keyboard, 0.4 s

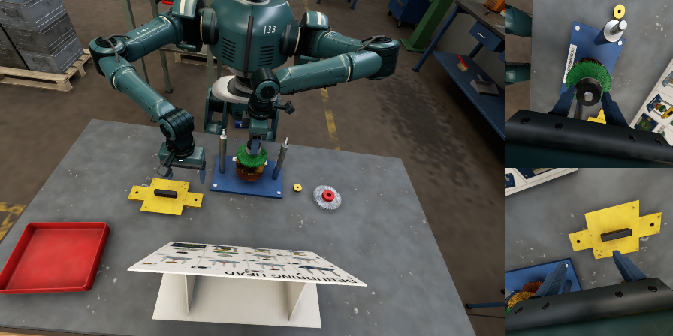R -128 605 431, 1 100 1, -100 1 7, 86. L 68 539 526, 0 100 -1, 0 -1 -100, 49. Base. Camera 713, 9 78 62, 99 -12 0

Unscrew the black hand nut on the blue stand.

L> e46
